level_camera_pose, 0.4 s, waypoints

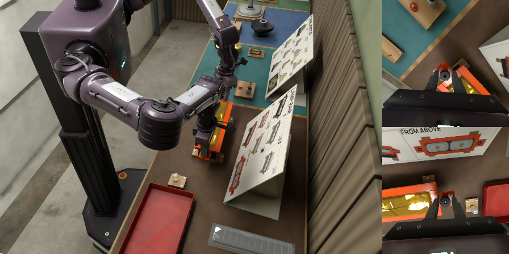R 53 841 700, 0 100 0, -33 0 -94, 32. L 144 842 1011, -1 100 0, 43 0 -90, 32. Base. Camera 950, 0 72 70, 100 0 0
R513710425500600500467500406032 L536710503499600500543500410032 B500500500

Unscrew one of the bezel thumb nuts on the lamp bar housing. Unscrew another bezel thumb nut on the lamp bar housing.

R513710425500600500404500472032 L536711503500600500451500413032
